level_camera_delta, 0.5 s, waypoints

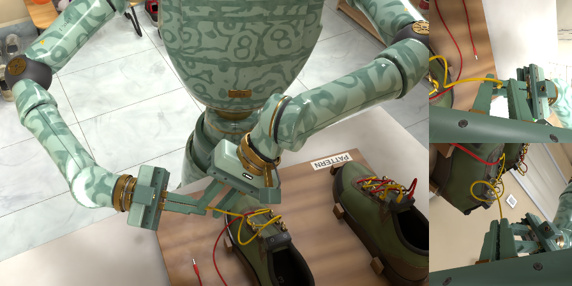R -22 693 453, 97 -2 -23, 20 -47 86, 2. L -2 664 436, -54 82 -18, -84 -53 13, 21. Base. Camera 862, 0 75 66, 100 -1 0

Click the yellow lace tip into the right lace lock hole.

R500500500500500500498 L500500499500500500479
